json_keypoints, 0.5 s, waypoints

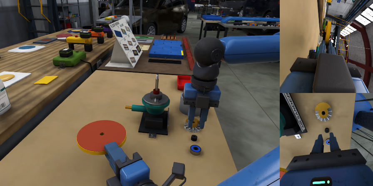R 363 -6 68, 0 0 -100, -97 -24 0, 23. L 523 230 95, 80 -59 0, 0 0 100, 10. Base. Camera 336 523 416, 34 -83 -44, -92 -39 1
{"right": {"points": [362.5, -6.4, 188.1, 384.0, -1.1, 68.1, 341.8, -11.3, 68.0]}, "left": {"points": [426.4, 301.4, 94.6, 523.0, 230.2, 110.1, 523.0, 230.1, 79.8]}, "base": [0.0, 0.0, 0.000]}

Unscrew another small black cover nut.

{"right": {"points": [424.3, -70.4, 253.8, 446.1, -73.2, 133.8, 402.9, -68.2, 133.7]}, "left": {"points": [426.3, 301.3, 94.8, 522.8, 230.1, 105.4, 522.9, 230.0, 85.4]}, "base": [-0.1, 0.0, 0.000]}
